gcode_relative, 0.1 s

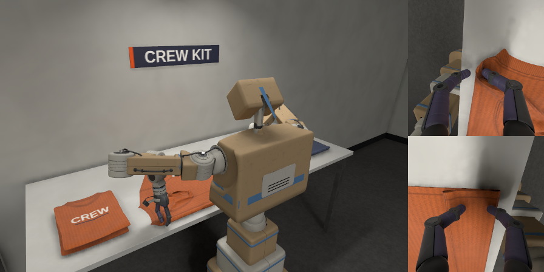R 242 -233 834, 0 0 -100, -100 0 0, 40, tips 0 -28 146, 0 29 147. L 195 375 824, -21 0 -98, 96 18 -20, 21, tips 0 20 146, 0 -18 146. Base. Camera -691 743 1633, 77 -51 -37, -55 -84 1

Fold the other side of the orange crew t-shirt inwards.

T1 G91 G1 X-0.1 Y0.2 Z0.4 A0.0 B0.0 C0.0 S39.8
T2 G91 G1 X0.0 Y0.0 Z0.0 A0.0 B0.0 C0.0 S21.0
